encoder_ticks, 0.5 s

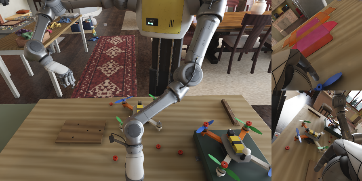R joints 47 82 -79 86 -44 60 72, 492 -399 1038, 0 1 -100, -13 99 1, 14, tips 15 29 134, 16 73 136, 7 47 80, -10 44 71. L joints 46 3 -51 40 1 -60 84, 755 76 842, 0 0 -100, -90 -44 0, 16, tips 15 -28 134, 17 -73 135, 7 -47 80, -11 -43 71. Torso joints 917. Base. Camera 1029 220 1532, -74 -31 -59, -37 93 -3
2586,2979,1155,3032,1544,2726,2872,14,15,29,134,16,73,136,7,47,80,-10,44,71,2566,2077,1464,2499,2055,1369,3000,16,15,-28,134,17,-73,135,7,-47,80,-11,-43,71,917,0,0,2048

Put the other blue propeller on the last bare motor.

2587,2979,1155,3031,1544,2727,2872,14,15,29,134,16,73,136,7,47,80,-10,44,72,2570,2070,1459,2471,2055,1390,3007,5,16,-38,132,18,-65,133,7,-47,77,-11,-43,68,917,0,0,2048
